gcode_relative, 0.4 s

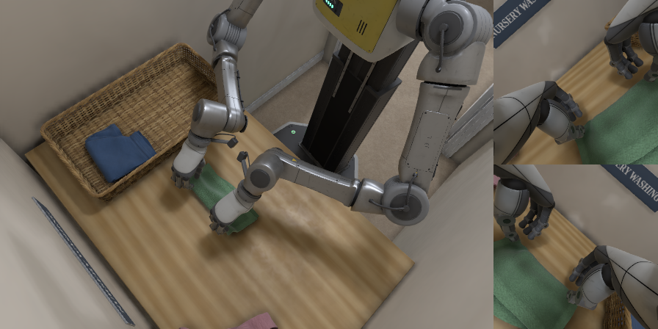R 611 -1 68, -2 -1 -100, 96 26 -3, 17, tips 16 34 134, 25 67 135, 6 67 135, -11 66 132. L 602 156 68, -2 0 -100, -100 1 2, 16, tips 16 -35 134, 25 -67 136, 7 -67 135, -11 -67 131. Base. Camera 809 440 1089, -31 -34 -89, -80 60 6

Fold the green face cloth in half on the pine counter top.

T1 G91 G1 X-19.2 Y-0.5 Z-4.6 A0.7 B-3.7 C0.4 S10.0
T1 M100 (thumb) -0.1 0.7 0.7
T1 M100 (index) 0.0 -2.3 0.7
T1 M100 (middle) 0.0 -2.2 0.7
T1 M100 (ring) 0.0 -2.4 -0.9
T2 G91 G1 X-19.6 Y-3.4 Z-4.7 A0.1 B-3.9 C0.1 S9.7
T2 M100 (thumb) 1.0 -2.8 -0.1
T2 M100 (index) 0.1 3.5 -0.3
T2 M100 (middle) 0.0 4.6 0.1
T2 M100 (ring) 0.0 3.0 0.0
